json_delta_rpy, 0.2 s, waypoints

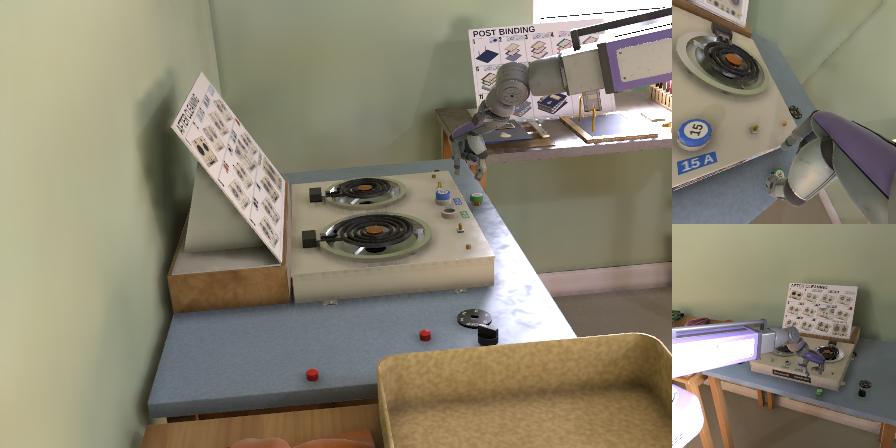R 634 -200 91, -2 1 -100, 70 -71 -2, 22, tips 14 19 122, 15 76 123, 6 37 87, -8 31 78, -18 32 70. Base. Camera 731 1395 662, 11 -91 -39, -99 -9 -8

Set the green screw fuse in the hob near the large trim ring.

{"arm": {"position": {"x": -20.9, "y": -36.0, "z": -26.0}, "rotation": {"roll": -0.2, "pitch": -0.4, "yaw": 23.1}, "thumb": {"thumb_x": 0.1, "thumb_y": -0.2, "thumb_z": 0.0}, "index": {"index_x": -0.5, "index_y": 0.0, "index_z": 0.0}, "middle": {"middle_x": -0.1, "middle_y": 0.0, "middle_z": 0.0}, "ring": {"ring_x": -0.3, "ring_y": -0.2, "ring_z": -1.3}, "little": {"little_x": 1.0, "little_y": -0.6, "little_z": -0.2}}}
